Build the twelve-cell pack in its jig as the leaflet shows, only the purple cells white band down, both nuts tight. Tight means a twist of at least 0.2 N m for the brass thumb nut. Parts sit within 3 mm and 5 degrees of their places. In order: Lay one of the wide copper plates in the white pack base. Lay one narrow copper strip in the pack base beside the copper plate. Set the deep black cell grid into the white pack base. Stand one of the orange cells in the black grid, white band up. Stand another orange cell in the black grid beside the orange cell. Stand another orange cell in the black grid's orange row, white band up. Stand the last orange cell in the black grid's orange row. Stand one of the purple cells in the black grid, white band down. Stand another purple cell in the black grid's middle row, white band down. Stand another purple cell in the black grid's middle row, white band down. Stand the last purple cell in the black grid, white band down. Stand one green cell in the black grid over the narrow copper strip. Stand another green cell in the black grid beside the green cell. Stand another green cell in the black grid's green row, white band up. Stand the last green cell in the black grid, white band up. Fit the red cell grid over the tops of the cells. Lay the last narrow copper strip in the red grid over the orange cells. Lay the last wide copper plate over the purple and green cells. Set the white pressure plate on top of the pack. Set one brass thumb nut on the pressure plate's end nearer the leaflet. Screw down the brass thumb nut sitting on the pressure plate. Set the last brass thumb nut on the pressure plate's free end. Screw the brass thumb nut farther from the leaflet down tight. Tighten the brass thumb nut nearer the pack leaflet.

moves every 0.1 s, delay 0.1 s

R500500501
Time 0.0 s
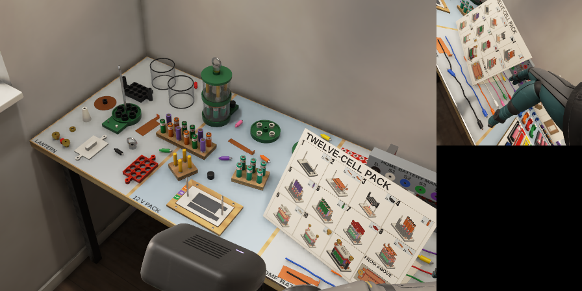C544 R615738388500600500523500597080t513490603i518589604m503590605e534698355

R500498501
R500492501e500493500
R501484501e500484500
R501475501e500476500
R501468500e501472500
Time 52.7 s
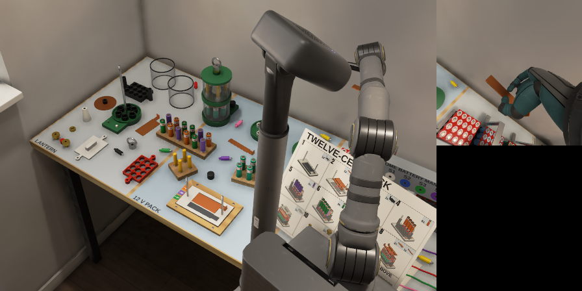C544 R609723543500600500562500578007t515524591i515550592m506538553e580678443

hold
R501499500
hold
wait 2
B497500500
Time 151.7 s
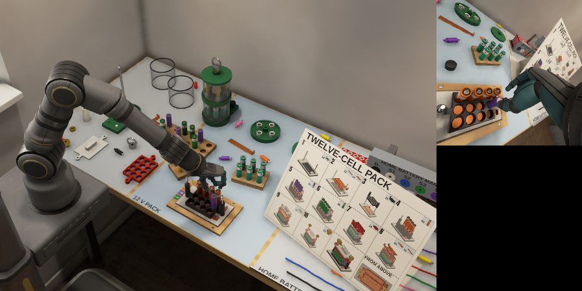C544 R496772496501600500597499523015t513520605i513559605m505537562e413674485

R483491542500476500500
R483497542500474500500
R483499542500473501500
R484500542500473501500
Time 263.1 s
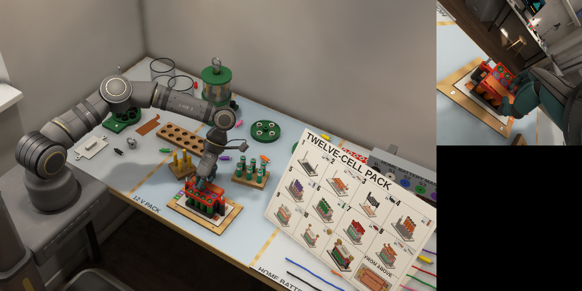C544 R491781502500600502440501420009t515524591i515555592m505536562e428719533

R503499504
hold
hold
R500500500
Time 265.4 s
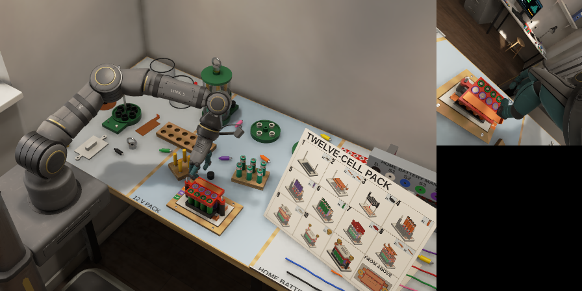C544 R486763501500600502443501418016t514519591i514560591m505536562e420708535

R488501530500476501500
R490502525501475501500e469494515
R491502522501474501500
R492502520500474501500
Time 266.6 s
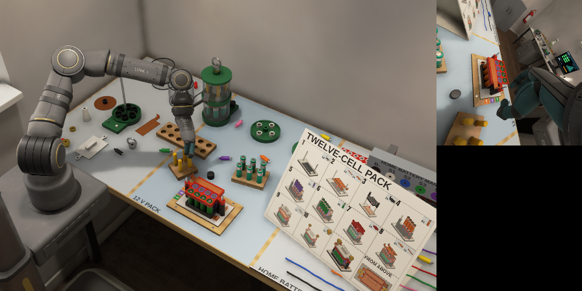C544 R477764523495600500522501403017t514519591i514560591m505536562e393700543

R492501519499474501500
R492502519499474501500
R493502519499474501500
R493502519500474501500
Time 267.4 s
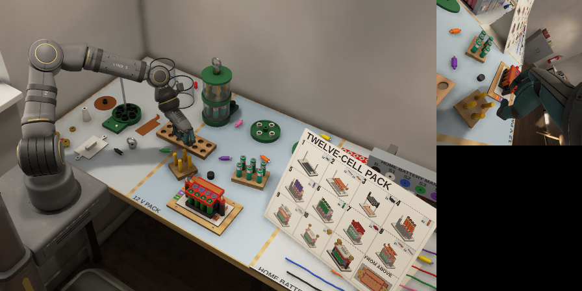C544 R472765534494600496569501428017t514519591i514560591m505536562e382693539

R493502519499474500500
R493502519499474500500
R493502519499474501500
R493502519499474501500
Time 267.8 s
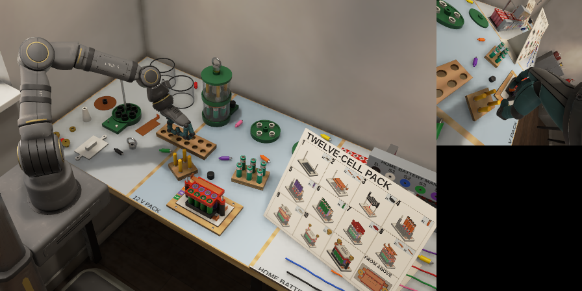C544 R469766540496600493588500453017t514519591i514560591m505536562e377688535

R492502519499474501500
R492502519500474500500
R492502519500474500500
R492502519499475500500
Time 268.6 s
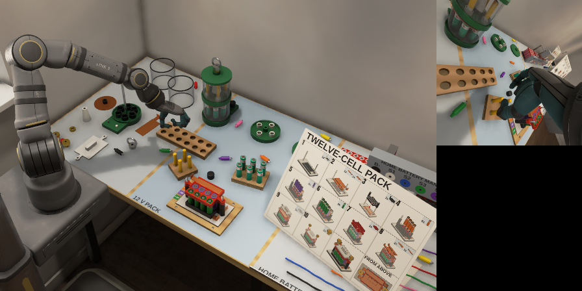C544 R465767551500599489600500504017t514519591i514560591m505536562e376681526

R492502518499474500500
R492502519500474500500
R493502518500476500500
R495500513500482500500
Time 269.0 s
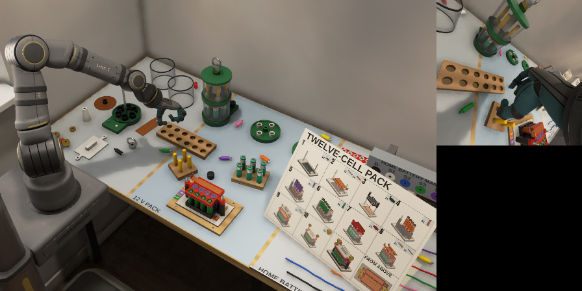C544 R462768558504599488593501535017t514519591i514560591m505536562e381676519

hold
hold
R501500501
hold
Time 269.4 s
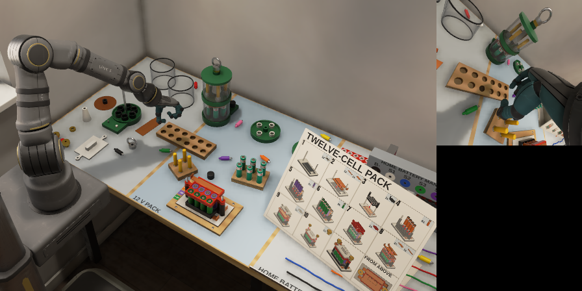C544 R461768560505599489589501546017t514519591i514560591m505536562e383675517

hold
hold
R497501505500492500500
R495502511499484500500
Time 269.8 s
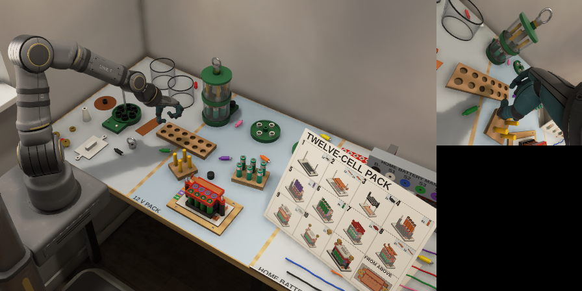C544 R461768561505599489588501548017t514519591i514560591m505536562e384675517

R493502516499477500500
R493502518499475499500
R493501518500474499500
R492501518500474499500
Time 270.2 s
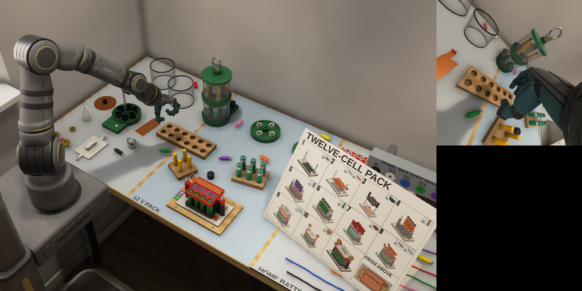C544 R459769565508599489575501566017t514519591i514560591m505536562e388673514

R492500519500474499500
R492500519500474499500
R492500519500474499500
R492501519500474500500
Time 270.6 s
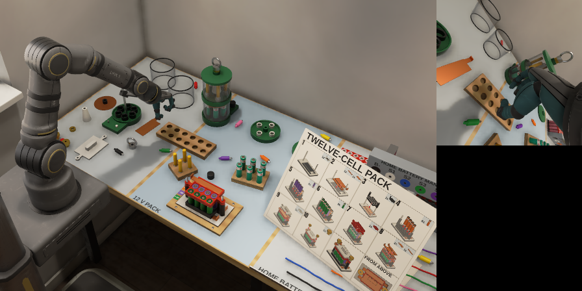C544 R456770571512599491554501584017t514519591i514560591m505536562e397672508

R492501519500474500500
R492501519501473500500
R492501519501473500500
R493500519501474499500
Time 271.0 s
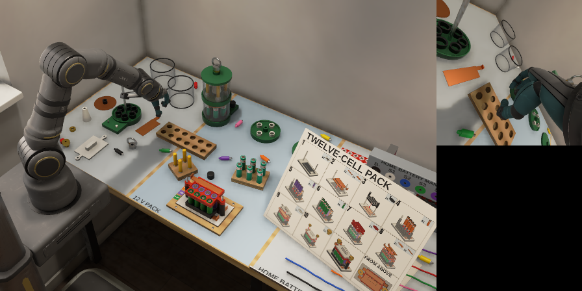C544 R454770577515599494528501596017t514519591i514560591m505536562e406674504

R493500519501474499500
R493501519501474499500
R493501519501474499500
R492502519501474499500
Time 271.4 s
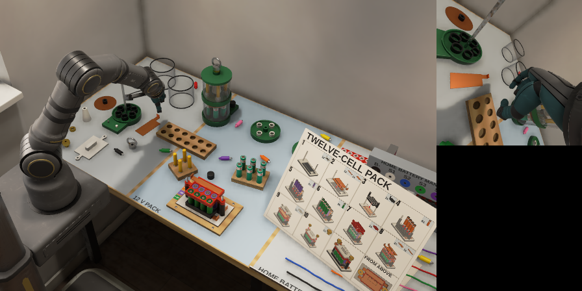C544 R451771584517599500497500600017t514519591i514560591m505536562e418679500

R492502518500474499500
R493503518500474499500
R493504518500474500500e522521507
R493505518501474500500
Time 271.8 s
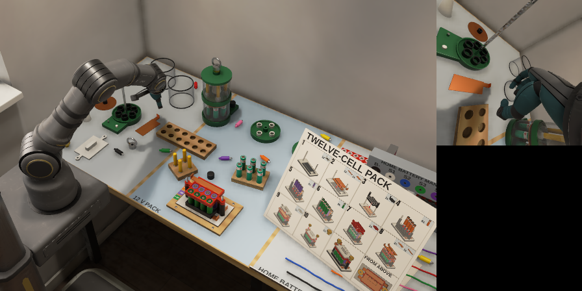C544 R449771589517598504472501596017t514519591i514560591m505536562e424683500

R493506517501474500500
R493508517501474499500
R493512517501474499500
R492517518501474499500
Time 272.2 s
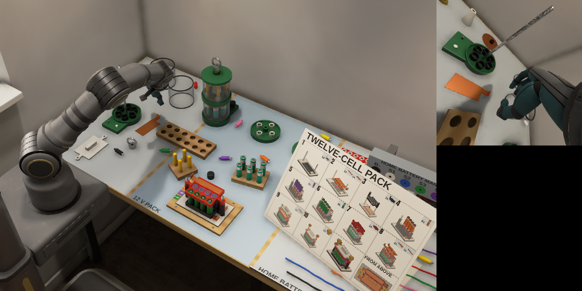C544 R447773594516598510446500584017t514519591i514560591m505536562e431691503

R493528517501477500500
R495539514501481500500
R497544509500488500500
R498542504
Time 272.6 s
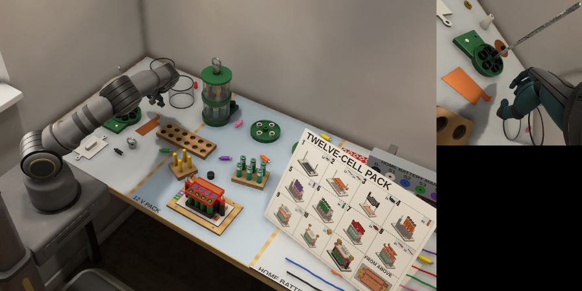C544 R444782600513598514427500569017t514519591i514560591m505536562e436701509

R498529501
R499516500
hold
hold
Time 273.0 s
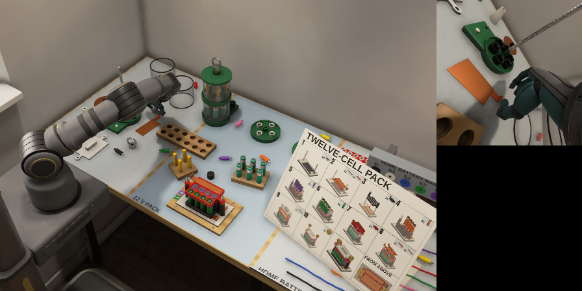C544 R444792600513598514425500566017t514519591i514560591m505536562e439709512

hold
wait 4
R501510500501499500500
R502520501502499500500
R502526501
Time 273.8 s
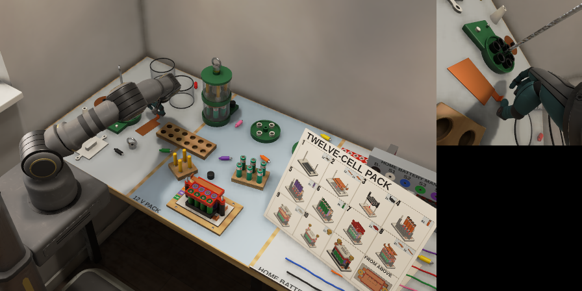C544 R444794601513598515425500566017t514519591i514560591m505536562e439711513

R502524501
R501516500
R500509499
hold
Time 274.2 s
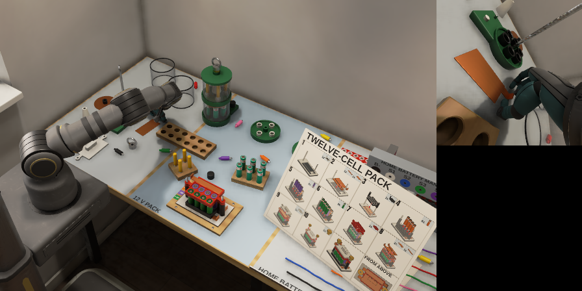C544 R444800601513598516424499565017t514519591i514560591m505536562e440715513

hold
R500501500
R500502500
hold
Rt501500500i500500501
hold
hold
Rt501505500i501495501
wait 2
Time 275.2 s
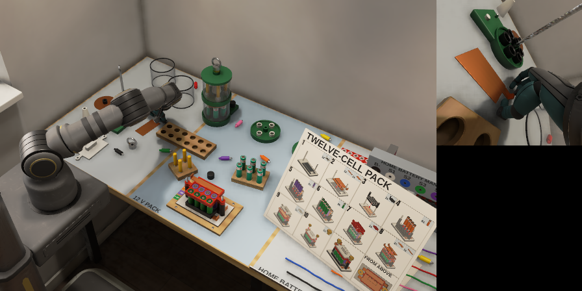C544 R444800601513598516424499565016t514520590i514559591m505536562e440715514

R501501499i500495500
Ri500495500
Rt500502500
Rt500502500i501496500
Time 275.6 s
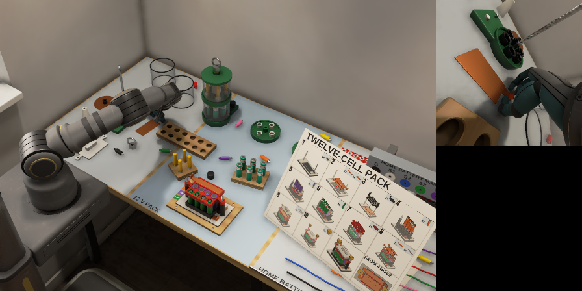C544 R444800601513598516424499565008t515524590i515553591m505536562e440715514

Rt500503500i501496501
Rt500503500i500496501
R500502500t500503500i500496501
R501502500t500499500i500499500
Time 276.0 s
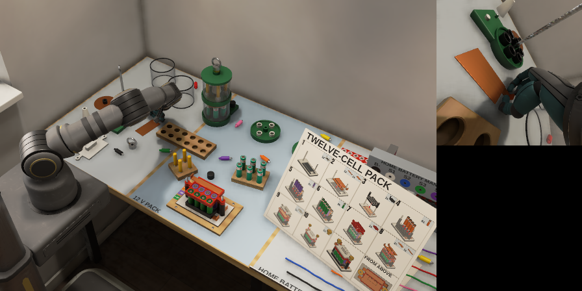C544 R444800601513598516424499565004t515526591i515549591m505536562e440715513

R501502500t500503498i500497498m500500499
Rt501506497i501495497m500500497
R501501499t501507497i501494497
Rt501508497i501493497m500500497
Rm500500497
hold
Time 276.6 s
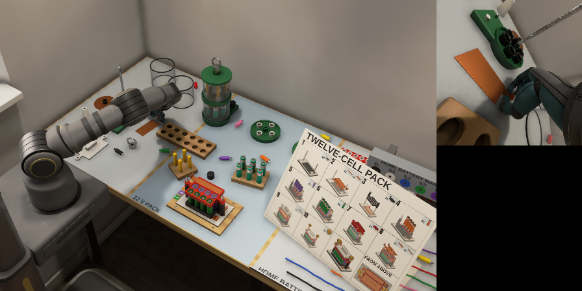C544 R444800601513598516424499565004t515526590i515549591m505536559e440715513

Rm500500497
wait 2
R501499500m500500498
R501498501
R504498509500499500500
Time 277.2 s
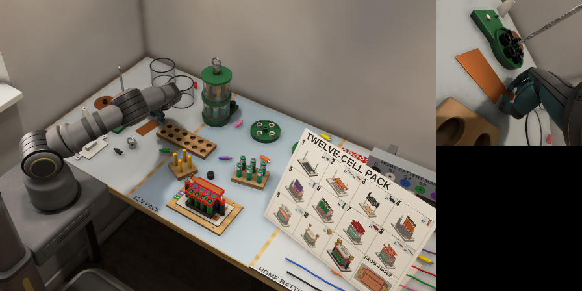C544 R444800601513598516424499565003t515527590i515549591m505537555e440715513

R508498519t500505498i501494498m500501498
R511499527500498501500t500503498i501496498m500501499
R512499530500498500500m500501500
R512500529500498500500t500504498
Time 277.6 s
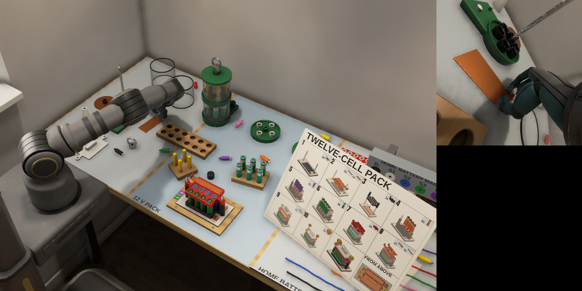C544 R447800606512598516424499564004t515526591i515548592m505537553e439718517

R510500526t501505498
R507501518t501506498i501495498
R504501510t501507497i501495497m500500499
R502501504t500506498
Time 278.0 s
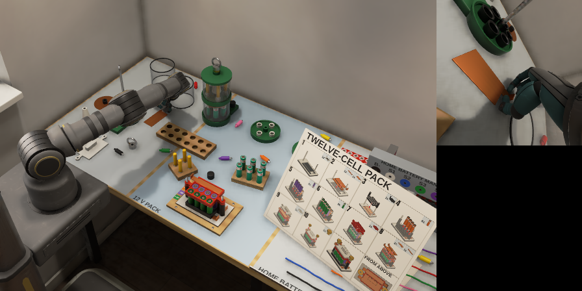C544 R450800614512598516423499563004t515526591i516548592m505538554e435726526

Rt500504498i500497498
Rm500500501
Ri500497499
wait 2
Rt500502499i500498499
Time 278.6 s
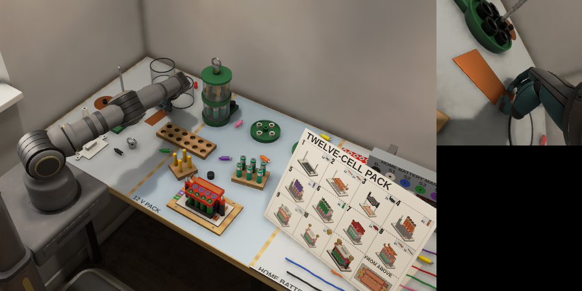C544 R450800615512598517423499563004t514526590i515549591m505538554e435727527

Rt500500499i500500499
Rt500499500i500501500
Rt500498500i500502500
Rt500497500i500503500
Rt500496500i500504500
Rt499493500i498511500m500499503
Rt499496501m500499505
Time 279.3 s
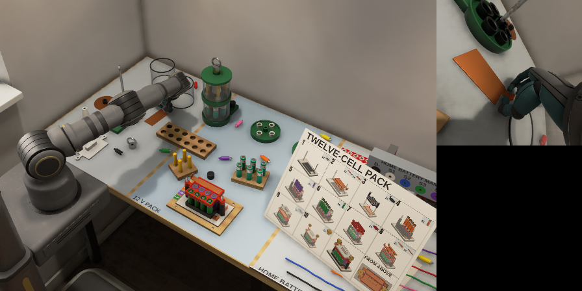C544 R450800615512598516423499563009t514523590i515551591m505538554e435727527

Ri499509501m500499506
Ri499505501m500500505
Ri500500501
Rt501500500m500500502
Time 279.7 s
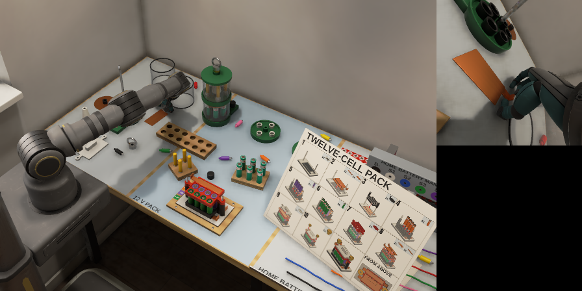C544 R450800615512598517423499563017t514519591i514561591m505536560e435727527

hold
Rm500500501
Ri500499500
hold
R500499500t499497500i500502500
R500495500t498491500i499509500
R499489498499500501500i499510499
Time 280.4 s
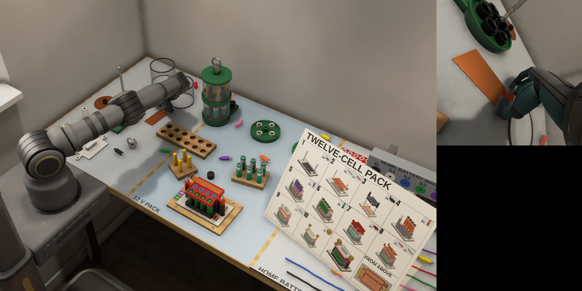C544 R450800615512598516423499563018t514518591i514561591m505537562e435727527

R494484488496500504500i499507500
R488483476491501507500t500497500i500502500
R484486467487501509500
R483490464486502510500i500499500
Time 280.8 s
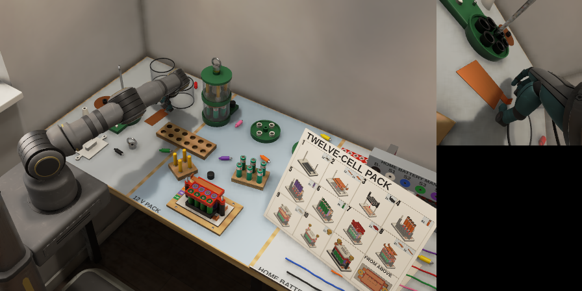C544 R448796611508599511423499564030t513510591i513570591m505537562e436723525

R487494473489501508500
hold
hold
hold
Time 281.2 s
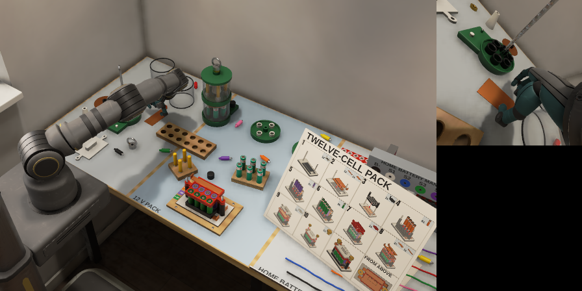C544 R443794602500600500424500565030t513510591i513569591m505537562e437717521

hold
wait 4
R500508499
R501515499500499499500
R501520499500498499500
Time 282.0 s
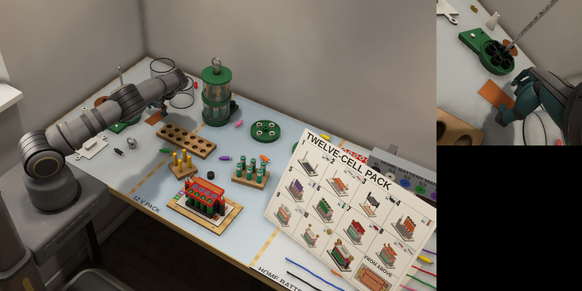C544 R443795602500600500424500565030t513510591i513569591m505537562e437718522

R500518499
R500512500
hold
R500502500
